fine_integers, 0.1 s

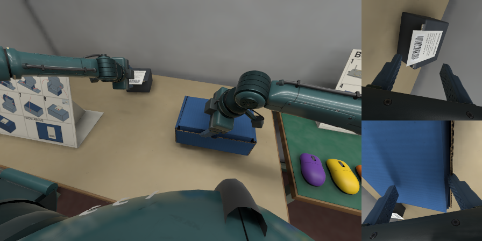R 456 35 134, 29 39 -88, -94 -6 -33, 80. L 618 397 130, 75 19 -63, 61 16 77, 62. Base. Head 16 48. Camera 105 22 518, 64 18 -74, 28 -96 0
45581,3525,13403,-19806,17477,579,8012,61809,39697,12989,14954,19300,9092,6204,0,0,0,2792,8400

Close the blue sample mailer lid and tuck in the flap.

45694,3557,12511,-19890,17599,705,8002,61793,39688,12947,14955,19298,9092,6204,1,15,1,2786,8400
